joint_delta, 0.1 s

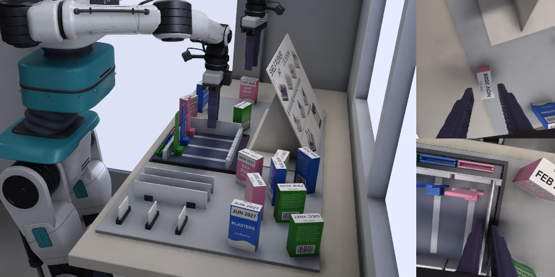R joints 93 -13 -110 69 -79 72 -96, 414 127 53, 0 0 -100, 7 100 0, 14. L joints 94 64 -94 83 92 -90 3, 495 436 147, 0 0 -100, -26 -97 0, 42. Torso joints 388. Base. Camera 584 -1228 632, -12 90 -42, 99 15 5

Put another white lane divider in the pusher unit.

R539520529530520529506508 B500500500
